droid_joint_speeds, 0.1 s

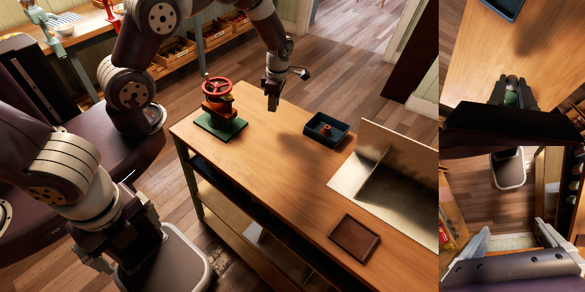R joints -38 -4 33 114 0 37 38, 286 -9 265, 0 0 -100, 0 100 0, 94. L joints 72 39 29 78 0 33 125, 194 616 126, 0 2 -100, 30 -96 -2, 26. Torso joints 858. Base. Camera 535 -3 693, -48 46 -75, 75 66 -7

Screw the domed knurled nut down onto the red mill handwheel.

[0.00, 0.00, 0.00, 0.00, 0.00, 0.00, 0.00, 0.00, 0.28, -0.68, 0.08, 0.56, 0.01, 0.02, 0.62, 1.00, 0.000, 0.000, 0.000, 0.00]
